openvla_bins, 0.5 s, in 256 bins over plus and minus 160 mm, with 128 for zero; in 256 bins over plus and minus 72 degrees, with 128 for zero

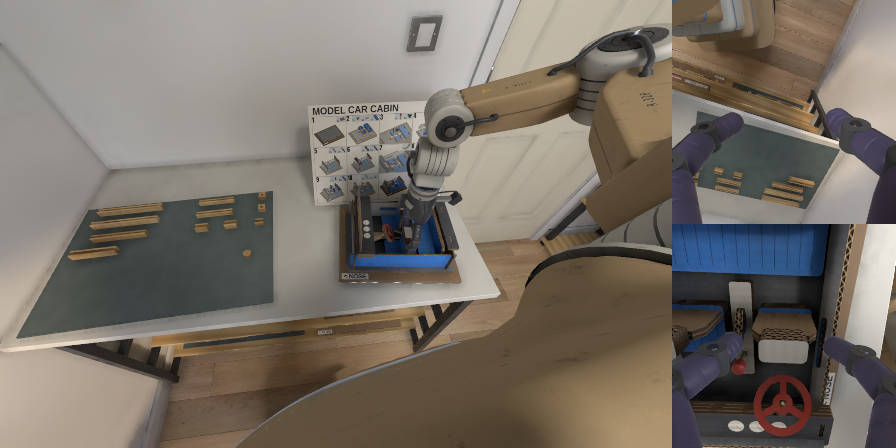R 180 23 663, 1 62 79, -2 79 -62, 59, tips 0 -38 146, 0 37 146. L -340 163 60, -1 62 78, -87 38 -31, 60, tips 0 39 146, 0 -38 146. Base. Head -31 52. Camera 652, 0 -62 -78

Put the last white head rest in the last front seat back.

128 103 93 128 128 128 120 128 128 128 128 128 128 128 128 128 128 128 128 122 128 128 128 128 128 128 128 128 128 128 128
